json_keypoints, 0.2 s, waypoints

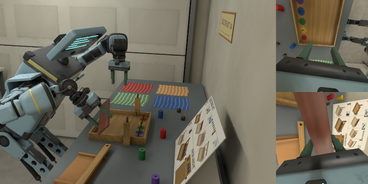R 488 -388 184, 68 17 -72, 70 17 70, 59. L 479 -19 247, 0 0 -100, -99 17 0, 62. Base. Camera 756 -1381 662, -12 94 -32, 99 13 3
{"right": {"points": [407.1, -407.6, 270.0, 460.9, -394.4, 156.4, 516.0, -381.3, 211.5]}, "left": {"points": [478.2, -19.1, 367.3, 438.2, -11.7, 247.2, 519.0, -25.6, 247.4]}, "base": [0.0, 0.0, 0.000]}

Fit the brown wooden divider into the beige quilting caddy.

{"right": {"points": [410.8, -380.9, 264.0, 480.6, -358.8, 163.5, 519.6, -347.2, 214.2]}, "left": {"points": [485.1, -30.9, 371.3, 446.4, -29.9, 251.2, 524.3, -30.9, 251.4]}}
